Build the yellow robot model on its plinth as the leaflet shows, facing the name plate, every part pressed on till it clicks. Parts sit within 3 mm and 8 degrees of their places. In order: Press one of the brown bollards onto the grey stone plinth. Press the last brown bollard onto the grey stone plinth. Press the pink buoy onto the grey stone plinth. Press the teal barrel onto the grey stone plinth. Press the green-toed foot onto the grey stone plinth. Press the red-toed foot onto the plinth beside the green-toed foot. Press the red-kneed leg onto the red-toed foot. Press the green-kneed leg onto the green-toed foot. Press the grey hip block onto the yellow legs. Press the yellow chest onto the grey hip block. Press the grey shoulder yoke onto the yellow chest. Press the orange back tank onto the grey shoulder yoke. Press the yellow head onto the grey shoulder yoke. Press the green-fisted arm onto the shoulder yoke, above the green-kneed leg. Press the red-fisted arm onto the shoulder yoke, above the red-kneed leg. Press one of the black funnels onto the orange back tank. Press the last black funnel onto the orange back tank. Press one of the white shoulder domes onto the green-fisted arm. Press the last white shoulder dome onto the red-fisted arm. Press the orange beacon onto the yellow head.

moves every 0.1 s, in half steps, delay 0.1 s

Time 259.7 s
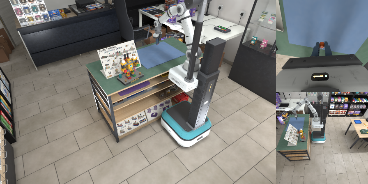C541 R548734726500600501566500575017e596624665

R421462400500490502500
R421462398498490502500
R421466400498490500500
R419468400498488500500
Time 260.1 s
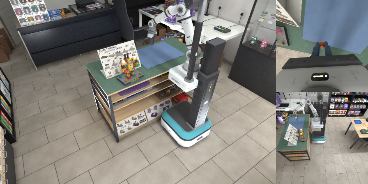C541 R532726706499600501561500580017e594621654

R419470398498488500500
R420472396498490502500
R419474398500490502500
R417476397500490502500
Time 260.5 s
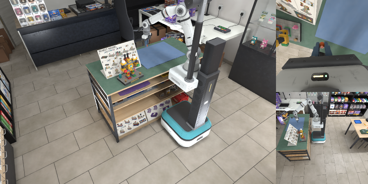C541 R516719686500600500554500584017e590621647

R417478397498488500500
R418480395498488500500
R418484395498490500500
R420486396500490502500
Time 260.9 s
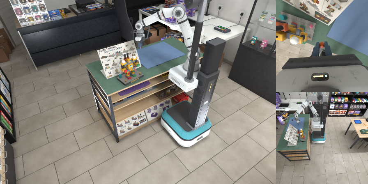C541 R499715665499600500548500588017e583623641

R419488398500490502500
R419492398500490500500
R425500404498490500500
R434510416498490500500
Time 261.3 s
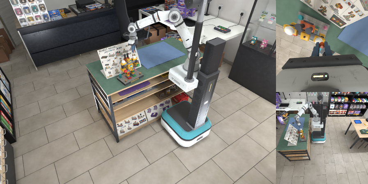C541 R483712645499600501542500591017e572629635

R459524446
R479536473
R494530494
R500514500
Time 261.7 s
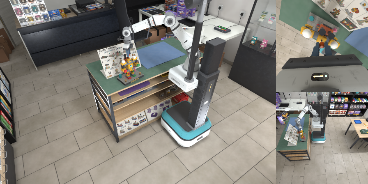C541 R473716632500600500537500593017e563635631

hold
hold
hold
R504498500505498514500
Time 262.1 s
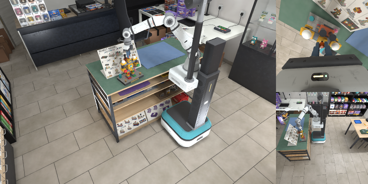C541 R473718632499600500538500593017e563635631

R506496498510498529500
R510492497512500533500
R508492496510500529500
R502498498507500516500
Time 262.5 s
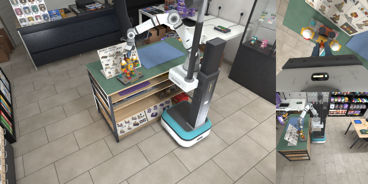C541 R474717632483598506537501593017e570629629

R500498500
hold
hold
hold
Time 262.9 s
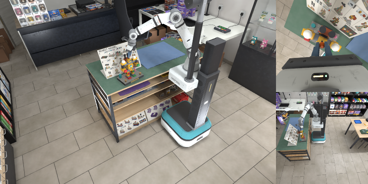C541 R474717632478597509537500593017e574627629

R502504500
R502508502
R502514502
R500516500
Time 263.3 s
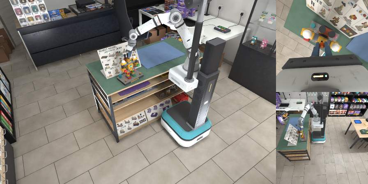C541 R474718632478597509537500593017e574627629

R500520500
R500520500
R500520500
R500520500
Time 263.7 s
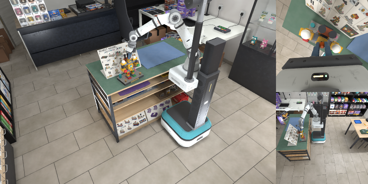C541 R474722632478597509537500593017e572628629

R500522500
R500520500498500498500
R500508500
R500498500
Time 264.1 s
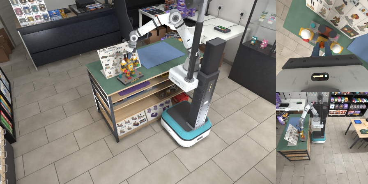C541 R474722632476597508537501593017e573628629

R498496500
R500496500
hold
hold
hold
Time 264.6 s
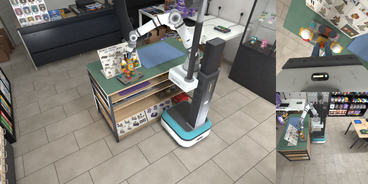C541 R474722632478597508537501593017e573628629

R500502500
R500508500
R500520500
R500528500
R500530500
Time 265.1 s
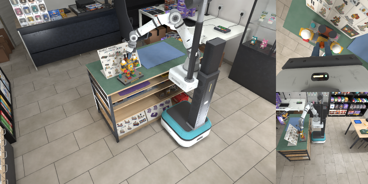C541 R474722632476597508537501593017e572628629

R500526500
R498506502
R498490502
R498486502
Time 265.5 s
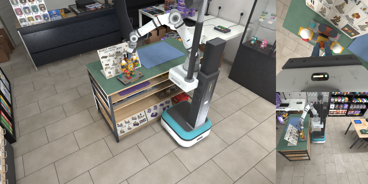C541 R474723632477597508537501593017e572628629

hold
hold
hold
hold
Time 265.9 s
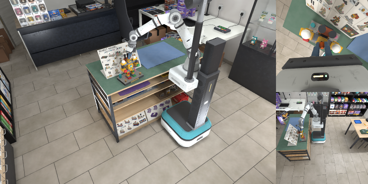C541 R474721632478597508537501593017e573628629

hold
R500484500
R500472500
R500474500
hold
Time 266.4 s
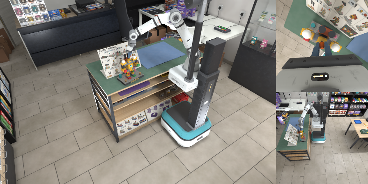C541 R474718632478597508537501593017e574627629

hold
R500500500
hold
R500488500
R500470500500500498500
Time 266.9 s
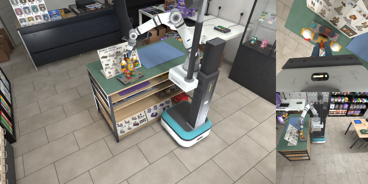C541 R474717632478597508537501593017e574627629

R502454500497502488500
R506450496491502473500
R506466496486500463500
R506494496486500463500
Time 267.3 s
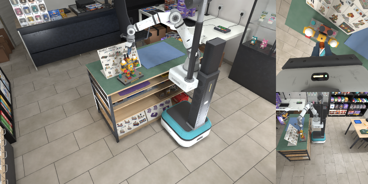C541 R475709632489599504538500593017e573628629

R506520496490500471500
R504534496
R502528498498500496500
R502516500
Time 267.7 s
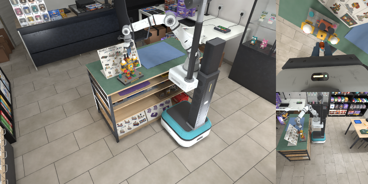C541 R476712631505600498538500593017e564634631

hold
hold
hold
R500508500
R498516500
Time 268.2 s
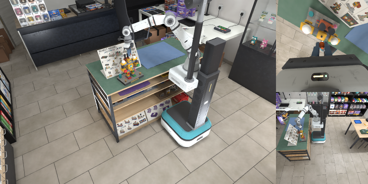C541 R476714631505600498538500593017e563634631

R498522500
R500520500
R502520500
R500520500
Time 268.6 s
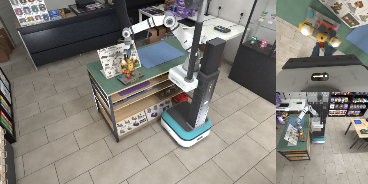C541 R476718631505600498538500593017e563635631

R500526500
R500528500
R500520500
R500504500
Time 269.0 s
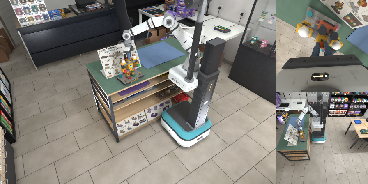C541 R476723631505600498538500593017e561636631

R500486500
R500472500
R500472500
hold
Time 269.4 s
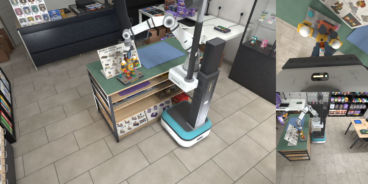C541 R476719631505600498538500593017e562635631

hold
hold
hold
R500504500
R500510500
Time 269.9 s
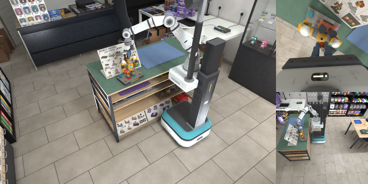C541 R476719631505600498538500593017e562635631

R500524500
R500534500
R502528500
R500508500
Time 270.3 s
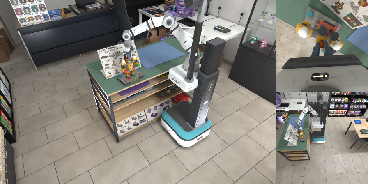C541 R476723631505600498538500593017e561636631

R500490500
R500472500
R500468500
hold
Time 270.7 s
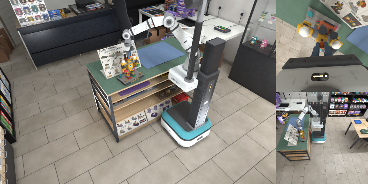C541 R476719631505600498538500593017e562635631

hold
hold
hold
R500498500500484500500
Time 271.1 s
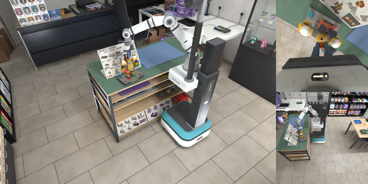C541 R476719631505600498538500593017e562635631

R498498502500468498500
R498496504500452498500
R500494504500440496500
R500494504500432494500
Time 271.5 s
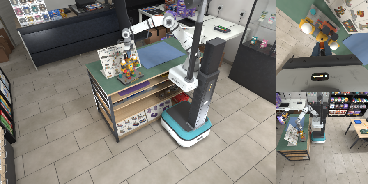C541 R476718632507600500508500600017e561636631

R498496502500430492500
R496498502501430490500
R496498504505428488500
R496500504507428486500
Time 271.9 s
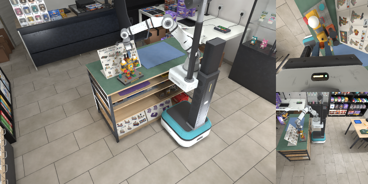C541 R475718632511599504466500594017e559638630

R496500502509430486500
R498504502513432485500
R496504504517432487500
R496506502519432487500
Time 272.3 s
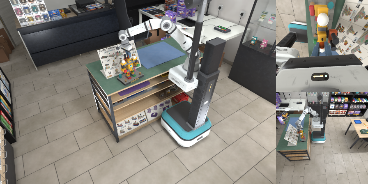C541 R474718633516597518426500567017e556641627

R496506502521434487500
R498506502521440489500
R498506502520448493500
R498504502516460497500
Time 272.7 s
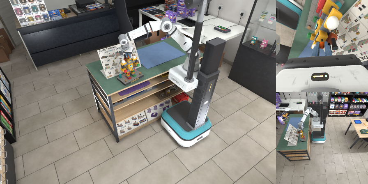C541 R474719633512592537404500529017e555642622

R498504500514470499500
R498502500508484498500
hold
hold
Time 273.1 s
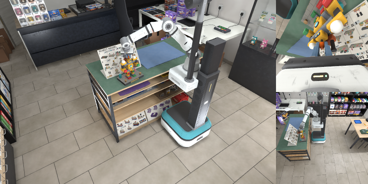C541 R473720634506588546401500512017e557640619

R500504502498500502500
R500510500
R500512500
R500510500
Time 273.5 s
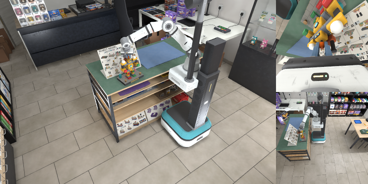C541 R473721634505589546401500512017e557640620

R500508500
R500506500
R500504500
R500502500
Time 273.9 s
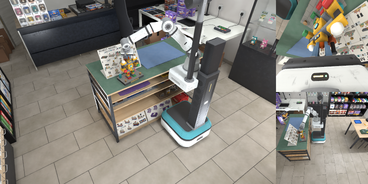C541 R473723634505589546401500512017e557641620

hold
hold
R500502500500500500513
hold
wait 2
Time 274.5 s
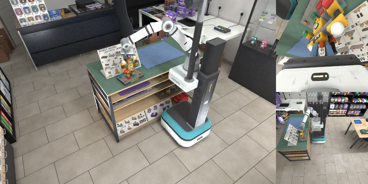C541 R473723634505589546401499512029e557640620

R500500500496496500500
R500498500488492501500
R500498500480484503500
R498498498472480502500
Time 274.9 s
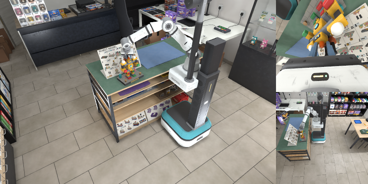C541 R473723634504590543400500509030e558640620

R498500496466476500500
R498502498464474498500
R500502498466474498500
R500498498468476496500
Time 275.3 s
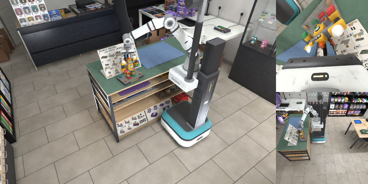C541 R473723633498597523400499494030e562636625

R500498498470480496500
R500500498476484495500
R502500498484490497500
R502498498492494498500
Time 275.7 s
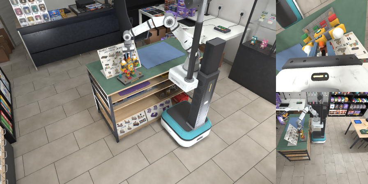C541 R473723633498600503402499479030e562635630

R500498500
hold
hold
R500500500500500500471
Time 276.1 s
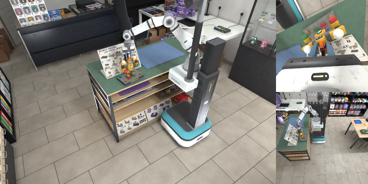C541 R473723633499600499403499477030e562636631

hold
hold
hold
hold
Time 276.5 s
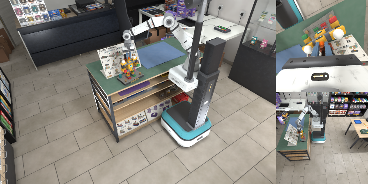C541 R473723633499600499403499477017e562636631

R500506500
R500512500
R500520500
R500526500
R500528500
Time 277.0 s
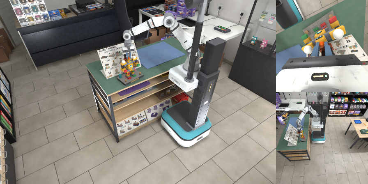C541 R473723633498600499403498477017e561636631

R500524500
R500514500
R500504500
R500502500
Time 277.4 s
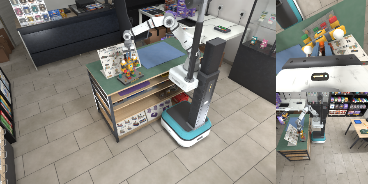C541 R473723633498600499403498477017e561636631

hold
hold
R500502500500500500533
hold
hold
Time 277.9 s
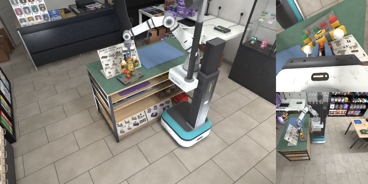C541 R473723633499600499403499477020e562636631

hold
hold
hold
R500498500
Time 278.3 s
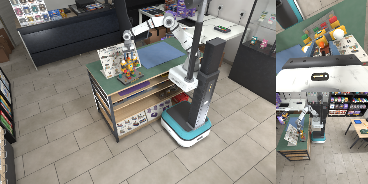C541 R473723633499600499403499477050e561636631

R500478500
R500450500
R495418514
R492402534
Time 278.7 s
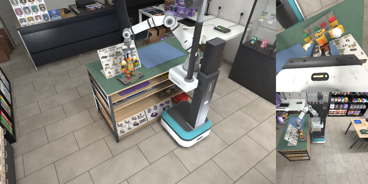C541 R473717633499600499403499477050e563635631

R485408557
R482428569502500500500
R482464565
R487492553
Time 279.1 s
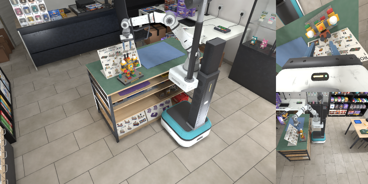C541 R470700646499600500403499477050e563635636

R492508532
hold
hold
hold
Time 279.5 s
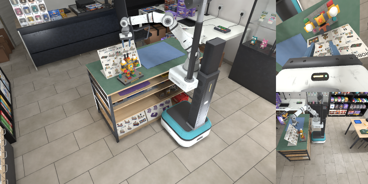C541 R469701650499600500403499477050e561636638

hold
hold
hold
hold
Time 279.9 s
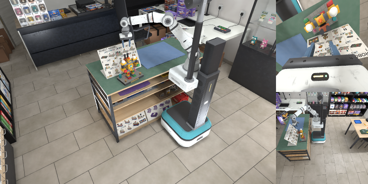C541 R469701650499600500403499477050e561636638

hold
hold
hold
hold
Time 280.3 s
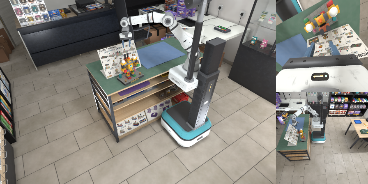C541 R469701650499600500403499477050e561636638

done
